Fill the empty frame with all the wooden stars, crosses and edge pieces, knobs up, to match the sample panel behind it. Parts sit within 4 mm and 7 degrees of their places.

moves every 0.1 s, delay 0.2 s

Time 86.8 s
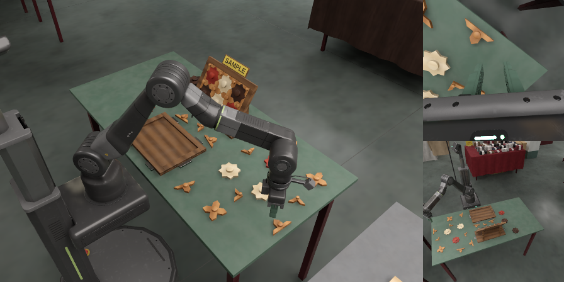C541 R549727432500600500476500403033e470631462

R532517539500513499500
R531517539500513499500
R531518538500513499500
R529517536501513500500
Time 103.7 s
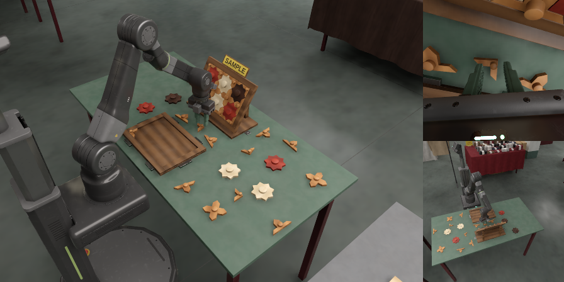C541 R485753567500600500585500448032e437625529

hold
hold
R500499499501499500468
hold
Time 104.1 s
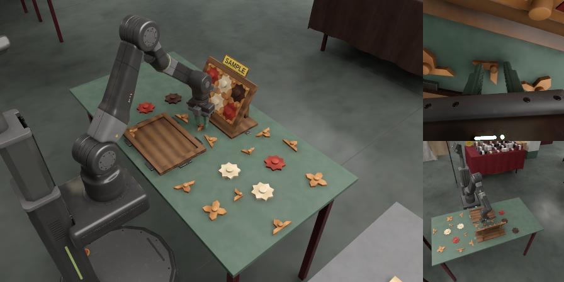C541 R485755567500600500585500448032e437626530

R500499499500500500500
hold
hold
hold
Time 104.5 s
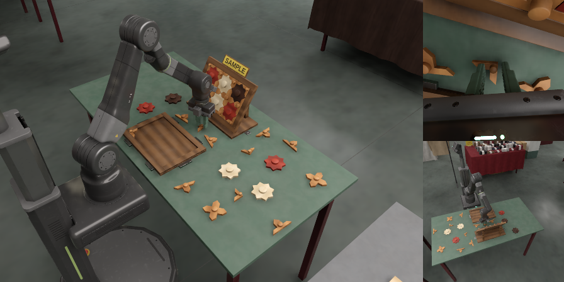C541 R485755567500600500586500448011e437626530

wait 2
R499489499
R499478497
R497472486500502500500
R494473472500504500500
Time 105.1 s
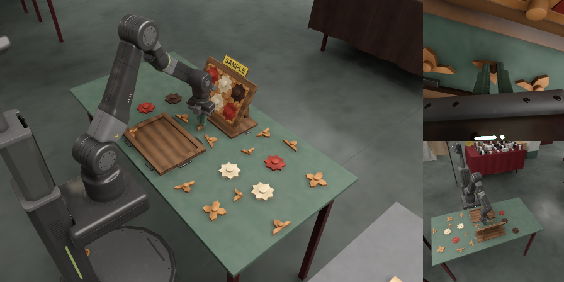C541 R485751566500600500586500449011e435624527

R492481461500506500500
R491490455500507500500
R491497452500507500500
R491501452499507500500
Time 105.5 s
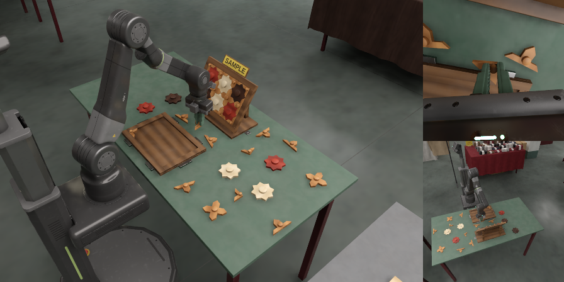C541 R482743551500600500581500442011e431615515

R492506457499506500500
R493510464500505500500
R495513478500503500500
R498513490
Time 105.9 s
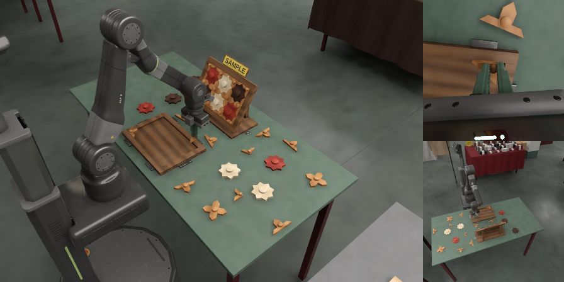C541 R479745533500600501575500434011e430612507

R499508498499501500500
hold
R499500500500500500500
hold
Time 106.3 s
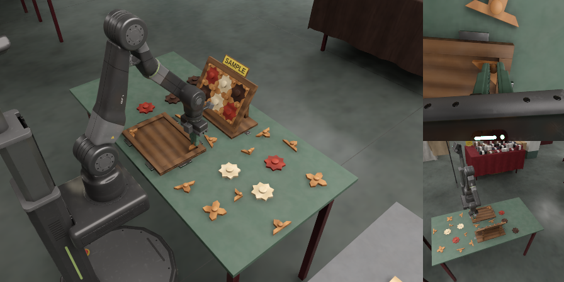C541 R478749530500600500574500433011e432613508

hold
R499501500
R499503500
R499505500
R500506499
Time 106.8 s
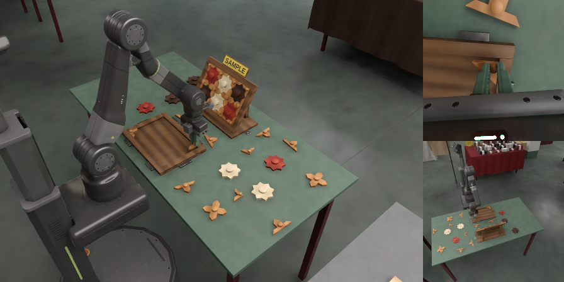C541 R478750530500600500574500433011e432614509

R501506499
R502505499
R502504499
R501503499500500500511
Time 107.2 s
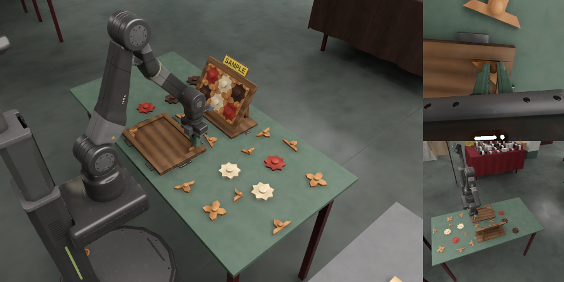C541 R479753530500600500574500433011e434615511

hold
hold
hold
hold
